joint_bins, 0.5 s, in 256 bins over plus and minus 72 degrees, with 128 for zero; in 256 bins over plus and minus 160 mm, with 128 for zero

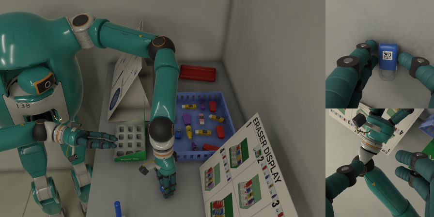R joints 78 29 -90 112 -33 -52 -19, 443 175 152, 63 78 -1, -64 50 -58, 39, tips 0 -29 145, 12 28 147, -12 28 147. L joints 87 59 -92 74 -87 63 -144, 587 309 22, 18 1 -98, -98 -4 -18, 26, tips 0 32 144, 12 -12 156, -12 -10 156. Torso joints 484. Base. Camera 1104 35 862, -68 34 -65, 43 90 2

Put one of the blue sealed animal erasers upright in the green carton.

128 128 128 128 128 128 128 80 128 128 128 128 128 128 128 128 128 128 128 128 128 128 128 128 10 128 118 127 128 128 128 128 128 128 128 128 128 128
